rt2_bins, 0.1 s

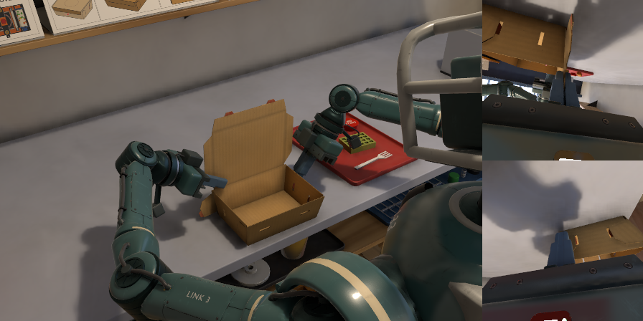R 564 -149 33, 8 54 -84, -99 13 -1, 0. L 594 33 78, -4 -85 -53, 100 -4 -1, 1. Base. Camera -258 570 789, 69 -48 -55, -57 -82 0

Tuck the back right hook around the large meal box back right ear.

0 128 128 128 128 128 128 255 128 128 128 128 128 128 254 128 128 128
